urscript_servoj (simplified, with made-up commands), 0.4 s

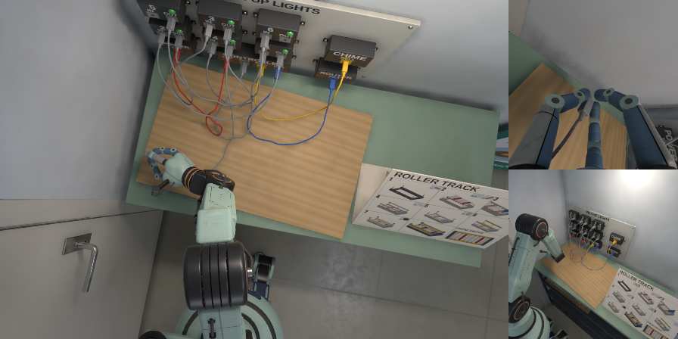R joints -15 28 126 -68 -51 82, 420 309 959, 27 83 -48, 92 -8 38, 11, tips 0 -14 148, 9 5 146, -13 11 148. Torso joints 270. Base. Camera 347 27 2015, 8 -1 -100, 17 -98 2
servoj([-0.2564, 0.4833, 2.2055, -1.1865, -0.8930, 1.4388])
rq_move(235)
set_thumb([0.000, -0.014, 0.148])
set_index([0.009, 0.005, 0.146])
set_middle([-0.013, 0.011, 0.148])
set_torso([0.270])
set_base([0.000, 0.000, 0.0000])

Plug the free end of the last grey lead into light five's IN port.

servoj([-0.2272, 0.6463, 2.1039, -1.3382, -0.9301, 1.3125])
rq_move(255)
set_thumb([0.000, -0.010, 0.146])
set_index([0.010, 0.005, 0.146])
set_middle([-0.010, 0.006, 0.146])
set_base([0.000, 0.000, -0.0002])
